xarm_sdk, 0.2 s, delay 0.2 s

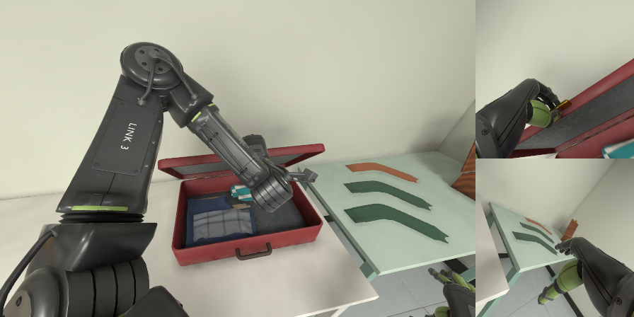R 504 -239 181, 49 2 -87, 87 -1 49, 96, tips 15 -13 123, 22 106 124, 4 107 126, -13 107 122, -28 104 102. L 478 290 412, 51 55 -66, -46 -48 -75, 3, tips 17 -41 122, 21 -59 125, 4 -59 124, -13 -60 122, -28 -57 109. Base. Head 37 34. Camera 94 51 700, 66 50 -57, 61 -80 0
right.set_servo_cartesian([503.8, -239.0, 181.3, 150.5, -1.1, 90.1])
right.set_gripper_position(850)
right.move_thumb(14.8, -12.6, 122.8)
right.move_index(21.6, 105.6, 124.3)
right.move_middle(3.6, 106.6, 125.7)
right.move_ring(-13.0, 107.2, 121.9)
right.move_little(-27.9, 104.0, 102.4)
left.set_servo_cartesian([478.3, 289.6, 412.0, -131.6, 0.3, -43.1])
left.set_gripper_position(28)
left.move_thumb(17.0, -40.9, 122.2)
left.move_index(21.2, -58.6, 124.8)
left.move_middle(3.9, -59.5, 124.4)
left.move_ring(-13.2, -60.0, 121.5)
left.move_little(-27.9, -56.8, 109.1)
base.move(0.0, 0.0, 0.0)
head.move(37.3, 34.4)

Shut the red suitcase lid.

right.set_servo_cartesian([503.5, -238.6, 181.5, 150.5, -1.0, 90.1])
right.move_thumb(14.9, -12.7, 123.1)
right.move_index(21.5, 105.8, 124.2)
right.move_middle(3.7, 106.8, 125.7)
right.move_ring(-12.9, 107.2, 122.0)
right.move_little(-27.9, 104.9, 102.2)
left.set_servo_cartesian([478.7, 286.5, 409.1, -134.2, 0.3, -43.1])
left.set_gripper_position(0)
left.move_thumb(15.4, -53.0, 117.2)
left.move_index(20.4, -48.0, 120.9)
left.move_middle(4.1, -56.4, 123.2)
left.move_ring(-12.1, -58.1, 121.5)
left.move_little(-27.9, -56.7, 109.1)
base.move(-0.1, 0.1, 0.0)
